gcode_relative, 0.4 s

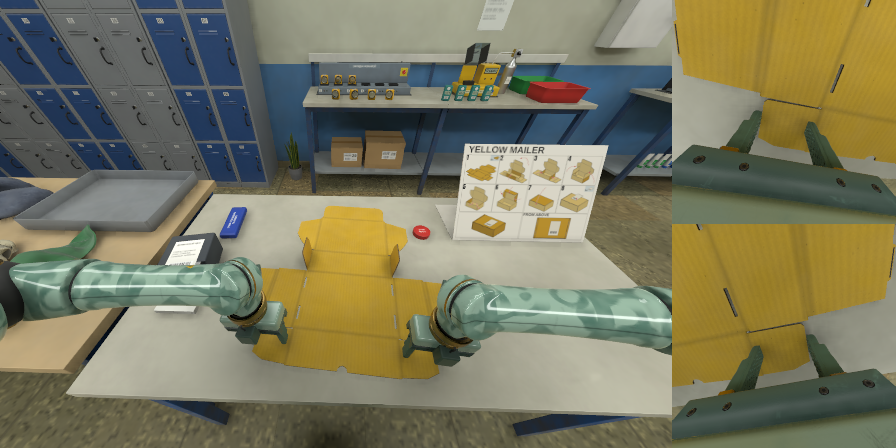R 354 -163 797, -1 8 -100, -1 -100 -8, 61. L 357 177 797, 0 -8 -100, -1 -100 8, 61. Base. Head 5 43. Camera 172 8 1323, 73 7 -68, 9 -100 0

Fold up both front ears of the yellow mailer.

T1 G91 G1 X0.4 Y3.2 Z19.2 A3.8 B-0.1 C0.0 S60.5
T2 G91 G1 X0.3 Y-3.9 Z19.8 A-4.0 B0.1 C-0.3 S60.2
